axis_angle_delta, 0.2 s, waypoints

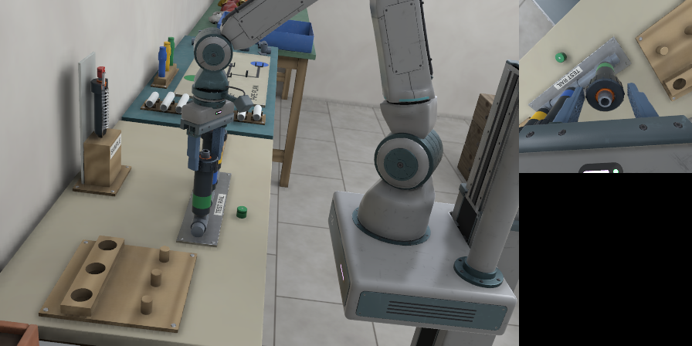R 464 -8 991, -1 1 -100, 54 84 0, 63. Camera 390 1003 1469, -3 -90 -44, -99 -2 12

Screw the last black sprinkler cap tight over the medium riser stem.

position: 0.0 0.0 0.0; rotation: -0.03 -0.02 -1.00 0.5; gripper: 4.7
